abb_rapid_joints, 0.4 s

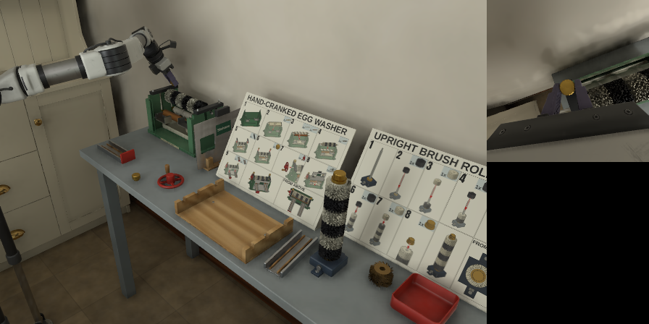R joints 1 98 -96 77 -107 72 64, 825 401 970, 47 15 -87, 30 -95 0, 27. Torso joints 657. Base. Camera 572 -1267 1529, 27 83 -49, 95 -32 0
MoveAbsJ [0.9,98.0,-96.0,77.4,-107.1,71.5,63.6], vmax, fine, tool0;
g_MoveTo 26.5;
Set_torso [656.5];
Set_base [0.0,0.0,0.0];

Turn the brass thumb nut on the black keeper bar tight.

MoveAbsJ [0.8,98.1,-96.0,77.4,-107.2,71.7,64.0], vmax, fine, tool0;
g_MoveTo 41.5;
